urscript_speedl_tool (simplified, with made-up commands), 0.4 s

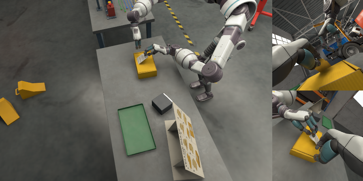R -70 1186 1351, 0 100 -1, 6 -1 -100, 22, tips 21 37 153, 29 79 154, 6 80 154. L -3 1206 1254, -85 50 -13, 50 86 8, 0, tips 21 -51 152, 33 -68 154, 9 -67 153. Base. Camera 2149, -6 81 58, 100 8 0

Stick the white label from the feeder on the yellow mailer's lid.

right: speedl(in_tool([0.016, 0.103, -0.005, 0.00, 0.00, 0.02]), a=5)
right: rq_move(208)
right: set_thumb([0.000, 0.000, 0.000])
right: set_index([0.000, 0.000, 0.000])
right: set_middle([0.000, 0.000, 0.000])
left: speedl(in_tool([0.002, 0.072, -0.002, 0.00, 0.00, 0.00]), a=5)
left: rq_move(255)
left: set_thumb([0.000, 0.000, 0.000])
left: set_index([0.000, 0.000, 0.000])
left: set_middle([0.000, 0.000, 0.000])
set_base([0.000, 0.000, 0.000])
